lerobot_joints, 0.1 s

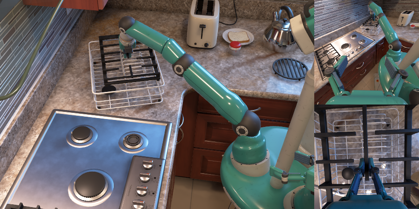R joints 65 37 23 -27 85 -134, 210 -822 1083, -19 -38 -91, -90 43 0, 8. L joints 2 -17 109 50 87 79, 297 104 1291, 5 -94 -35, -99 0 -15, 96. Torso joints 524. Camera 927 401 2058, -43 -60 -68, -81 59 0
{"right_j1.pos": 65.2, "right_j2.pos": 36.7, "right_j3.pos": 23.0, "right_j4.pos": -26.8, "right_j5.pos": 84.5, "right_j6.pos": -133.5, "right_grip.pos": 9, "left_j1.pos": 1.7, "left_j2.pos": -16.9, "left_j3.pos": 109.5, "left_j4.pos": 49.8, "left_j5.pos": 86.5, "left_j6.pos": 78.7, "left_grip.pos": 100, "t1.pos": 523.6}

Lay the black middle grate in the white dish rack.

{"right_j1.pos": 65.5, "right_j2.pos": 33.7, "right_j3.pos": 30.7, "right_j4.pos": -26.6, "right_j5.pos": 79.9, "right_j6.pos": -131.5, "right_grip.pos": 0, "left_j1.pos": 2.3, "left_j2.pos": -17.0, "left_j3.pos": 109.6, "left_j4.pos": 49.8, "left_j5.pos": 87.0, "left_j6.pos": 78.3, "left_grip.pos": 100, "t1.pos": 524.2}
